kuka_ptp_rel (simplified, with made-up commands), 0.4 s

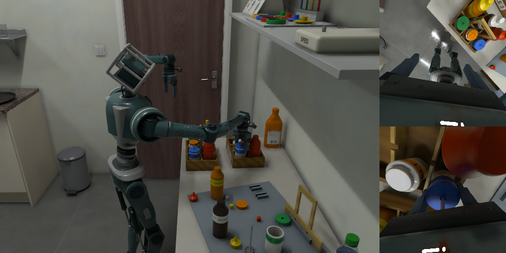R joints 75 22 -68 45 69 -92 12, 626 -248 110, 0 0 -100, 12 -99 0, 66. L joints 135 36 -96 108 131 -98 74, 334 114 416, 0 0 -100, 0 -100 0, 110. Torso joints 498. Base. Camera -451 -1493 982, 45 79 -41, 87 -50 -1

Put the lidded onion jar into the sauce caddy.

R: PTP_REL {A1 -0.84, A2 -0.48, A3 -0.05, A4 -1.04, A5 -0.37, A6 1.15, A7 -0.50}
R: GRIP(62.4)
L: PTP_REL {A1 -0.03, A2 -0.03, A3 -0.02, A4 -0.06, A5 -0.03, A6 0.00, A7 -0.04}
